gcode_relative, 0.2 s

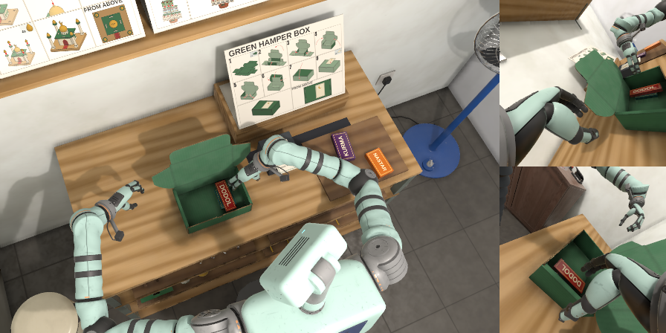R 498 -25 108, 4 0 -100, 2 100 0, 72, tips 12 -3 105, 18 81 106, 3 81 105. L 539 315 193, 11 -41 -91, -65 66 -38, 32, tips 13 -17 105, 17 -62 106, 3 -62 105. Base. Camera -12 260 1604, 34 -20 -92, -37 -93 6

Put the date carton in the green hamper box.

T1 G91 G1 X-3.1 Y-48.5 Z1.3 A-0.4 B-1.4 C-1.0 S80.6
T1 M100 (index) 0.0 1.8 0.3
T1 M100 (middle) 0.0 1.0 0.0
T2 G91 G1 X-0.1 Y-0.4 Z0.2 A0.0 B0.0 C0.0 S32.6
